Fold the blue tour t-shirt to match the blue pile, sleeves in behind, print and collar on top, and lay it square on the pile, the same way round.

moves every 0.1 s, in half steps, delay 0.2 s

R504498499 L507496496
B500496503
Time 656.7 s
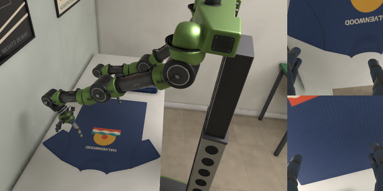C537 R457756581500600500405500532126t500425646i512574647m488574647e518670560 L412743484500600500595500468126t500575645i512426647m488426647e469650463

B502485511
B504471523
B506459533
B507450539
B508445541
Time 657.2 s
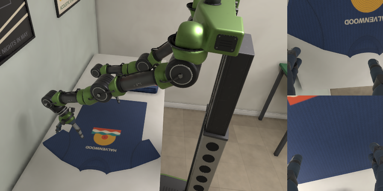C537 R454756581500600501404500527126t500425646i512574647m488574647e516670564 L413743483500600501596500473126t500575645i512426647m488426647e470648465

B508445541
B508450539
B506459533
B504471523
R504494489 B502486512
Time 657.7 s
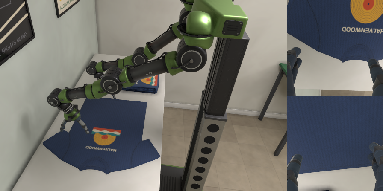C537 R444757592500600499401500512126t500425646i512574647m488574647e508670581 L419743488500600500599500488126t500575645i512426647m488426647e477648477

Le504504501
hold
hold
hold
L509494506
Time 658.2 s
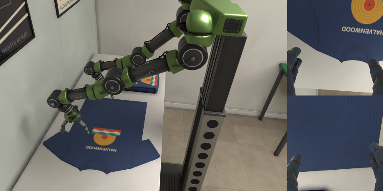C537 R442756591500600500400500509126t500425646i512574647m488574647e506671585 L419743487500600500600500491126t500575645i512426647m488426647e480649479

hold
hold
hold
hold
R504496499
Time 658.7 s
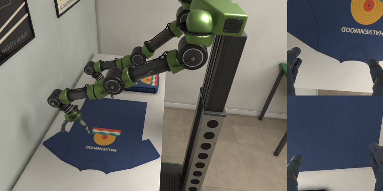C537 R442756592500600500400500509126t500425646i512574647m488574647e506670586 L419743488500600500600500491126t500575645i512426647m488426647e480650480

R502494510502508502500 L509498494500494502500
R498494523506516501500 L508502490500486502500
R498490539509526502500 L507510486500478502500
R498486549511532504500 L507512482501472504500e498500482
R497484558513536505500 L506514478501468504500e506514478
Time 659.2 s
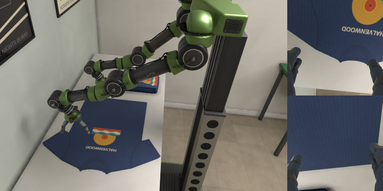C537 R441756594500600502401500515126t500425646i512574647m488574647e506670586 L419744487500600500600500495126t500575645i512426647m488426647e481652479

R497484558513538505500 L507516476501466504500e518526476
R500482559514540507500 L507516474501464506500e509524476
R500482559514540507500 L507516476503464505500e510522478
R500482559514540507500 L505516476503464505500e512518477
R498484560514540509500 L505516476503466504500e510516478
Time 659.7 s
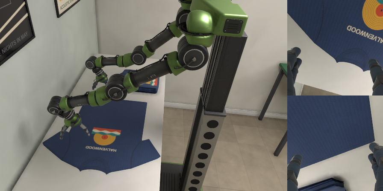C537 R440753606498599511409493540126t500425646i512574647m488574647e507671591 L419748482497600500598503519126t500575645i512426647m488426647e483655475

R498484560514538509500 L505516475503466504500e510516478
R498484560513538512500 L505518476503466504500e512516479
R497484558513536512500 L504516479503466505500e513516481
R496486552511534512500 L506514478503468505500
R498488541510526508500 L505510483501474504500
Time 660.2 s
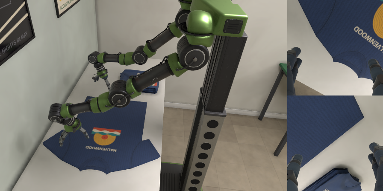C537 R439750619496597522425483563126t500425646i512574647m488574647e510673596 L419752477494600501590505544126t500575645i512426647m488426647e486660470

R500490531507520507500 L505508487500482502500
hold
R502496508
hold
hold
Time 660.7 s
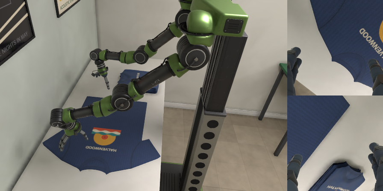C537 R438748627495596528437475573126t500425646i512574647m488574647e511673598 L419754474492600501582506557126t500575645i512426647m488426647e489664467

hold
hold
hold
R504498499
R506496499
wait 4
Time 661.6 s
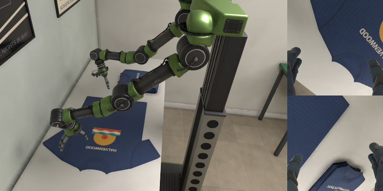C537 R438748627495596528437475574126t500425646i512574647m488574647e512674598 L419754474492600501582506557126t500575645i512426647m488426647e489664467

R504502499 L504502499e494496499
R504516499e494514501 L504514499e494510499
R504534499e494532501 L504532499e494528499
R502550500e492542502 L504548499e492538500
R502560500e492548502 L504558499e487538498
R502560500e492548502 L504560499e487540498
R502550500e496550501 L504550501e496550499
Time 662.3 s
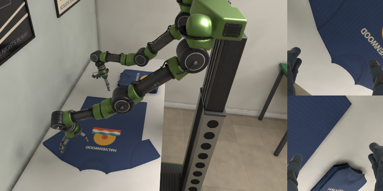C537 R439753627495596528437475574126t500425646i512574647m488574647e512679598 L419759474492600501582506557126t500575645i512426647m488426647e489668467

R502532500e496540501 L506532501e502546500
L506514501
hold
hold
hold
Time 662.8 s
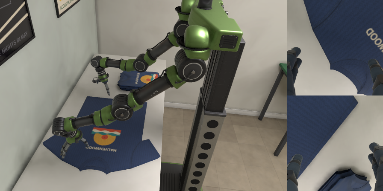C537 R438763627495596528437475573126t500425646i512574647m488574647e512689598 L419769474492600501582506557126t500575645i512426647m488426647e489679467

hold
hold
R502500500498506502500t500508500i500492500m500492500 L504496497502492500500t500491500i500509500m500509500
R500500498497514505500t500512500i500488500m500488500 L504496497502482500500t500488500i500512500m500512500
R498502498493524507500t500511500i500489500m500489500 L503498495502472500500t500489500i500511500m500511500
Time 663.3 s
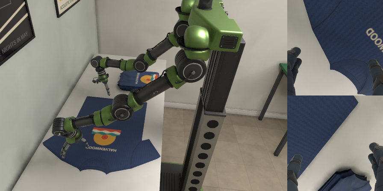C537 R438763627495596528437475574126t500425646i512573647m488573647e512689598 L419769474492600501582506557126t500575646i512426647m488426647e489679467

R496504499491532508500t500510499i500490499m500490499 L503500495504464499500t500489500i500511500m500511500
R494504499489536508500t500511500i500489500m500489500 L503500493504458499500t500489500i500511500m500511500
R494506499489538508500t500511500i500489500m500489500 L502500491504456497500t500489500i500511500m500511500
R494506499489538508500t500512500i500488500m500488500 L502500491504456497500t500489500i500511500m500511500
R496508499489538508500t500511500i500489500m500489500 L501502494504456497500t500489500i500511500m500511500
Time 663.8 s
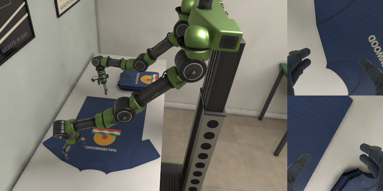C537 R437764627495597524454476586093t500444646i512554647m488554647e512689600 L419769473493600501567504574092t500556646i512446647m488446647e492681465

R496508499489540508500t500511500i500489500m500489500 L501502494502458500500t500489500i500511500m500511500
R496508499491540508500t500501500i500499500m500499500 L501504494502458500500t500494500i500505500m500505500
R496508501491540508500t500509499i500493499m500493499 L503504493502456500500t500492499i500506499m500506499
R496508501491540508500t500503500i500497500m500497500 L501504496504456499500t500497500i500503500m500503500
R496508499491540508500t500505500i500495500m500495500 L501506496504456499500t500493499i500506500m500506500
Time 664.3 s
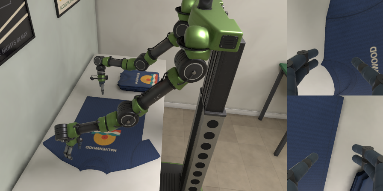C537 R436766627496598519482481597068t500457646i512542647m488542647e514689602 L418770472494600501540502592065t500541646i512459647m488459647e496686463

R496510499491540506500t500509499i500492500m500492500 L501506496502456500500t500482496i500515498m500515498
R496510499493540505500t500520496i500485498m500485498 L501506496502456498500t500495500i500504500m500504500
R496512501493540505500t500499500i500499500m500499500 L501506494502458498500t500505501i500497500m500497500
R496512501493540505500i500505500m500505500 L501506496502458498500
R498512500493540505500i500507501m500507501 L501506496502456500500
